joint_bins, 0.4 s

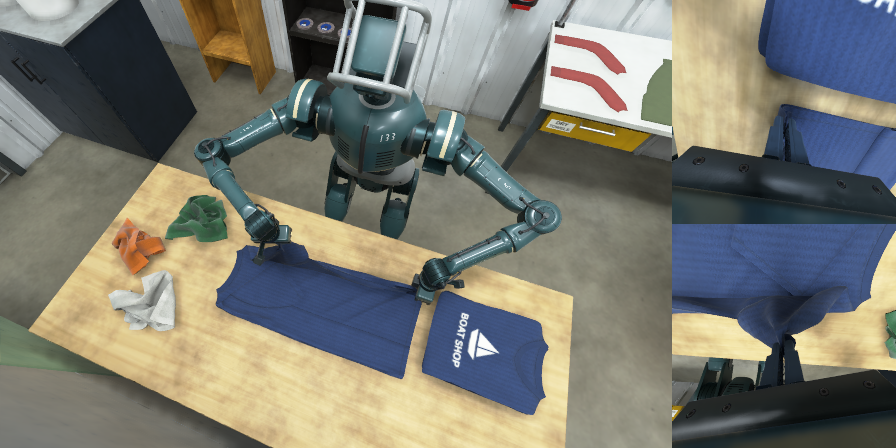R joints 81 44 -82 103 -84 100 42, 409 -185 966, -23 0 -97, 29 -95 -7, 4. L joints 76 66 -98 114 76 -73 -41, 386 295 849, 0 0 -100, 100 -2 0, 5. Torso joints 411. Base. Camera 765 163 1936, -43 -18 -88, -34 94 -3

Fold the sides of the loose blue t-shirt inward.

127 142 133 166 129 124 137 14 127 132 128 135 126 128 131 0 128 128 128 128
